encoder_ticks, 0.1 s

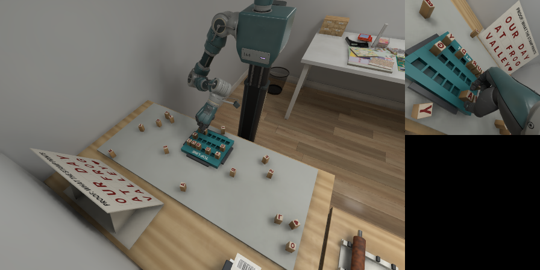R joints 9 27 -45 131 -11 -101 42, 393 -93 888, 1 -23 -97, 100 -1 1, 17, tips 15 24 125, 15 68 126, 7 44 64, -10 42 57, -22 41 52. Torso joints 764. Base. Camera 949 267 1572, -56 -38 -74, -52 85 -4
2145,2354,1541,3540,1921,904,2526,17,15,24,125,15,68,126,7,44,64,-10,42,57,-22,41,52,764,0,0,2048

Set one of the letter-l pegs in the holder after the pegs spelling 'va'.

2158,2389,1569,3581,1985,901,2501,28,15,17,124,15,76,125,6,43,71,-10,41,63,-21,40,56,765,0,0,2048
